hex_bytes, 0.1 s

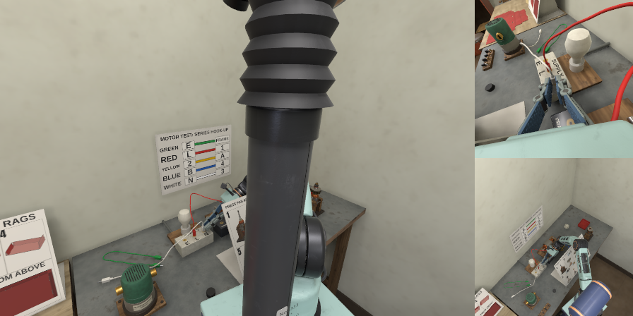R -121 593 779, -71 58 -40, -49 -1 87, 11. Base. Camera 671, 1 34 94, 100 -2 0

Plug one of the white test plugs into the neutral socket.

800800800800800800CA1800800800
